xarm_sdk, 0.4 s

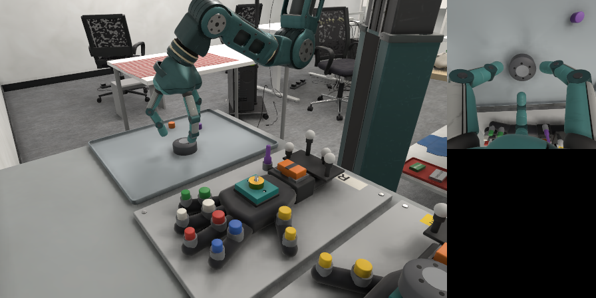R 382 246 57, 0 0 -100, -99 -16 0, 68, tips 0 -42 152, 36 21 152, -36 21 152. Base. Camera 211 845 332, 12 -88 -47, -99 -12 -3
arm.set_servo_cartesian([382.0, 246.2, 56.6, 179.9, 0.0, -81.0])
arm.set_gripper_position(388)
arm.move_thumb(0.0, -42.1, 152.3)
arm.move_index(36.4, 21.0, 152.3)
arm.move_middle(-36.5, 21.0, 152.3)
base.move(0.0, 0.0, 0.0)

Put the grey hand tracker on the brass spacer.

arm.set_servo_cartesian([381.3, 246.2, 24.7, 179.9, -0.1, -81.0])
arm.set_gripper_position(390)
arm.move_thumb(0.0, -41.8, 152.3)
arm.move_index(36.5, 21.1, 152.3)
arm.move_middle(-36.6, 21.0, 152.2)
base.move(0.1, 0.0, 0.0)
